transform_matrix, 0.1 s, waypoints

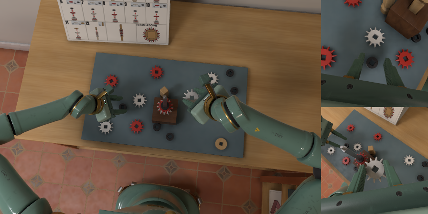R 509 -72 254, 37 44 -82, 79 -61 2, 39. L 496 180 57, 25 -52 -82, -90 -45 1, 43. Base. Camera 274 -21 1125, 21 5 -98, 13 -99 -2
right matrix: 0.494 0.789 0.366 0.509 0.653 -0.614 0.443 -0.072 0.574 0.021 -0.818 0.254; gripper: 0.039
left matrix: 0.372 -0.895 0.246 0.496 -0.728 -0.445 -0.521 0.180 0.576 0.015 -0.818 0.057; gripper: 0.043
base: 0.000 0.000 0.000

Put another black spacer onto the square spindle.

right matrix: 0.517 0.767 0.380 0.504 0.631 -0.642 0.437 -0.038 0.579 0.014 -0.815 0.288; gripper: 0.000
left matrix: 0.373 -0.894 0.247 0.496 -0.729 -0.447 -0.519 0.180 0.574 0.013 -0.818 0.057
base: 0.000 0.000 -0.001
